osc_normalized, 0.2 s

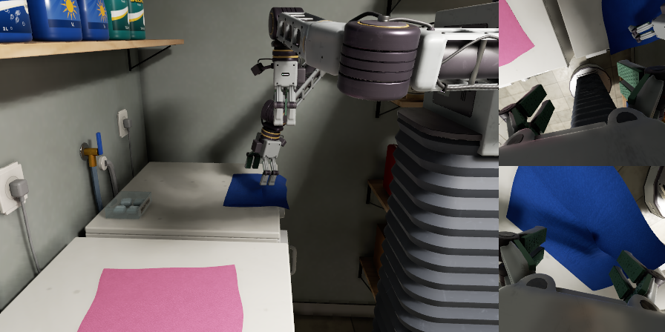R 578 -302 902, 24 -6 -97, -46 87 -17, 112. L 506 -30 1157, 0 0 -100, 0 -100 0, 112. Camera 538 931 1358, 6 -95 -32, -100 -6 0

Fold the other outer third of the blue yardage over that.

[-0.123, 0.061, 0.047, -0.167, -0.176, 0.333, -1.00, 0.000, -0.001, 0.000, 0.000, 0.000, 0.000, -1.00]
